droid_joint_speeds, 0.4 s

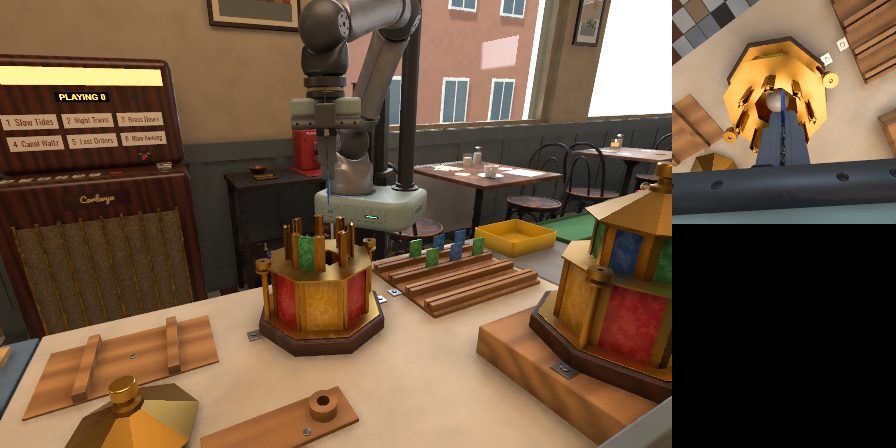R joints -62 35 -59 91 31 72 -30, 530 190 255, -1 0 -100, -45 89 1, 2. Torso joints 536. Base. Camera 1059 485 362, -84 -45 -32, -47 89 -2

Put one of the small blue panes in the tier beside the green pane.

[0.68, 0.25, 0.41, -0.69, -0.03, 0.25, -0.96, 1.00, 0.000, 0.000, 0.000, 0.000]
